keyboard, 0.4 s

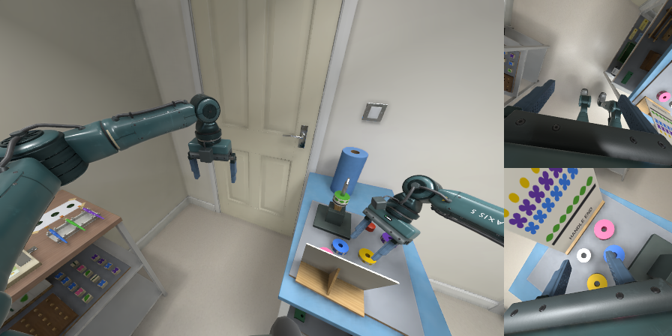R 330 455 288, -45 88 -16, -33 0 94, 61. L -117 312 431, 0 100 0, 99 0 -16, 110. Base. Camera 569, 0 55 84, 100 0 0

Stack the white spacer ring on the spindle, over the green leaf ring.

R> a10 f38 s19 q8
